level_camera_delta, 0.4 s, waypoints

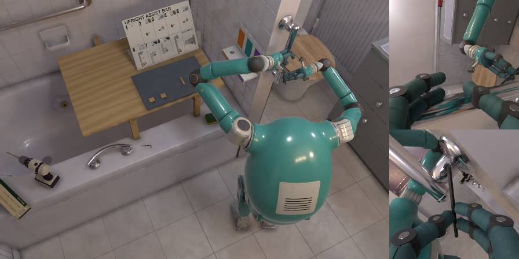R 514 1358 1162, -92 9 -37, -22 68 70, 0, tips 0 -8 145, 12 7 147, -12 8 146. L 464 1144 1100, 77 39 50, -33 92 -21, 22, tips 0 20 145, 12 -19 147, -12 -19 146. Base. Camera 2329, 2 85 53, 100 -2 0

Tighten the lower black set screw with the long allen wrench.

R503492493481500492500t500528482i500476487m500477488 L500500501500500500501t500500500i500500500m500499501 B500500500
